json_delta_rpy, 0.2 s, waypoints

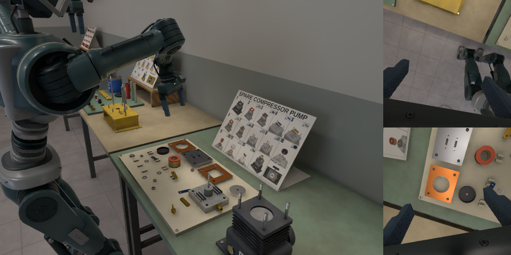R 512 -40 214, 15 -12 -98, -92 -37 -10, 105. L 283 396 512, 0 0 -100, 0 -100 0, 110. Base. Camera -95 -960 605, 55 73 -40, 80 -60 0

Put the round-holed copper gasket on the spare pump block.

{"right": {"position": {"x": 13.6, "y": 0.6, "z": -39.3}, "rotation": {"roll": 3.2, "pitch": 2.3, "yaw": -8.2}}, "left": {"position": {"x": 0.1, "y": 0.0, "z": 0.1}}, "base": {"forward": -0.1, "left": -0.2, "turn_left": 0.0}}
